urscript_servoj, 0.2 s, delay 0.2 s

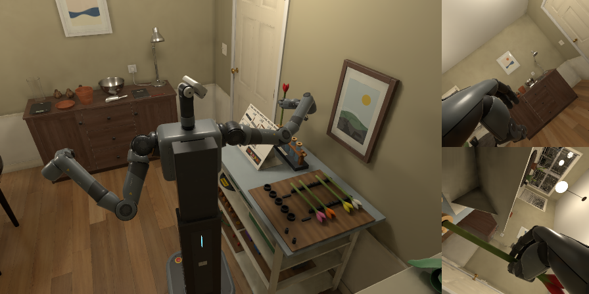R joints -1 70 42 58 125 -79 -149, 499 -712 337, 96 -17 -21, 18 98 2, 8, tips 16 35 123, 25 60 124, 6 60 124, -14 42 56. L joints -40 19 82 128 108 -74 -39, 214 580 294, 58 -1 -82, -82 1 -58, 45, tips 17 -16 123, 26 -77 124, 6 -77 124, -13 -41 67. Torso joints 733. Base. Camera -1116 154 1186, 80 -21 -56, -25 -97 0
servoj([-0.0140, 1.2275, 0.7303, 1.0205, 2.1847, -1.3769, -2.5956]) # right
rq_move(234) # right
set_thumb([0.016, 0.035, 0.123]) # right
set_index([0.025, 0.060, 0.124]) # right
set_middle([0.006, 0.060, 0.124]) # right
set_ring([-0.014, 0.042, 0.056]) # right
servoj([-0.7066, 0.3234, 1.4333, 2.2412, 1.8807, -1.2875, -0.6854]) # left
rq_move(135) # left
set_thumb([0.017, -0.016, 0.123]) # left
set_index([0.026, -0.077, 0.124]) # left
set_middle([0.006, -0.077, 0.124]) # left
set_ring([-0.013, -0.041, 0.067]) # left
set_torso([0.733])
set_base([0.000, 0.000, 0.0000])

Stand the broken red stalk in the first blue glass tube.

servoj([-0.0106, 1.2150, 0.7250, 1.0222, 2.1788, -1.3730, -2.6050]) # right
rq_move(255) # right
set_thumb([0.019, 0.049, 0.119]) # right
set_index([0.024, 0.050, 0.121]) # right
set_middle([0.006, 0.054, 0.122]) # right
set_ring([-0.013, 0.043, 0.056]) # right
servoj([-0.7066, 0.3232, 1.4341, 2.2401, 1.8817, -1.2882, -0.6864]) # left
set_thumb([0.017, -0.015, 0.124]) # left
